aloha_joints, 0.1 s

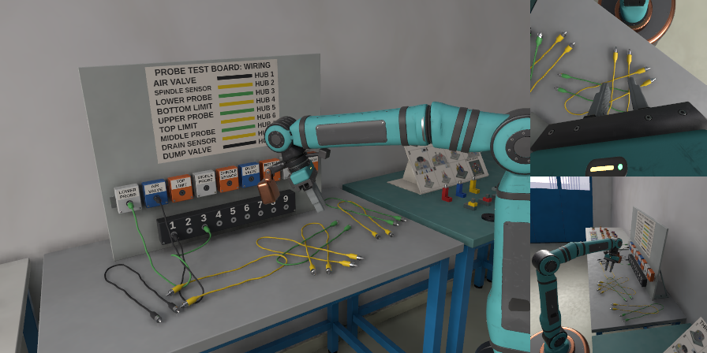R joints -10 -1 97 -7 109 -15, 548 60 167, -40 -18 -90, -42 91 0, 33. Base. Camera 12 948 582, 61 -74 -30, -78 -62 -5
[-0.173, -0.021, 1.701, -0.118, 1.898, -0.269, 0.30, 0.000, 0.000, 0.000]

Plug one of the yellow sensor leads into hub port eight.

[-0.095, -0.052, 1.831, -0.054, 1.821, -0.116, 0.30, 0.000, 0.000, -0.001]
